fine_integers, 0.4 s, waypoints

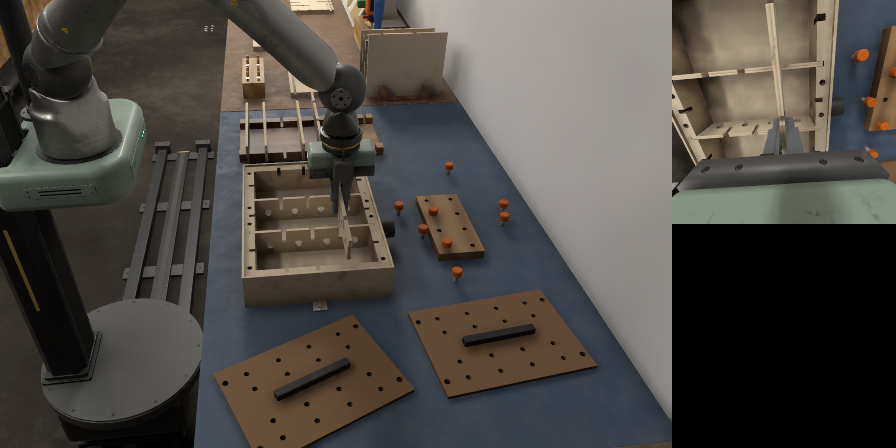R 532 -252 852, 0 0 -100, 100 -2 0, 5. Base. Camera 397 -1096 1458, 12 79 -60, 99 -14 1
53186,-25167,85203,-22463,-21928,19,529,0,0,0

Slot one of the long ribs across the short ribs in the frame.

53171,-25195,84235,-22563,-21887,110,17,9,54,0
